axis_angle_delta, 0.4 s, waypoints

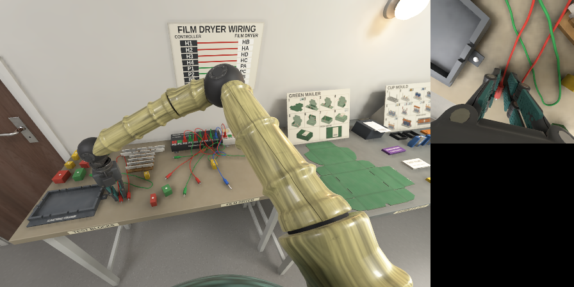R 649 244 22, -3 -1 -100, 28 -96 0, 18. Base. Head -17 38. Camera 133 -25 609, 75 -23 -61, -29 -96 0

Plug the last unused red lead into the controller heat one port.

position: -0.1 -0.1 -0.1; gripper: 0.0
base: 0.0 0.0 0.0
